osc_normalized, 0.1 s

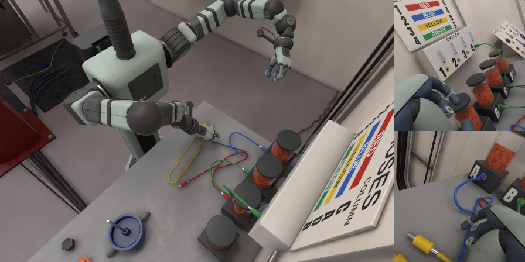R 347 112 28, -11 41 -91, 97 26 0, 40, tips 12 3 98, 12 76 98, 5 37 62, -8 34 55. L 467 302 284, -2 -53 -85, -76 57 -33, 14, tips 14 -21 90, 14 -58 92, 6 -36 63, -8 -34 55. Base. Camera 675 -316 861, -38 40 -83, 75 66 -3

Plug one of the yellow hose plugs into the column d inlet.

[0.012, 0.035, -0.019, -0.004, -0.002, -0.010, -0.01, 0.000, 0.000, 0.000, 0.000, 0.000, 0.000, 0.000, 0.000, 0.000, 0.000, 0.000, 0.000, 0.000, 0.000, 0.000, 0.000, 0.000, 0.000, 0.66, 0.000, 0.000, 0.000, 0.000, 0.000, 0.000, 0.000, 0.000, 0.000, 0.000, 0.000, 0.000, 0.000, 0.000, 0.000]
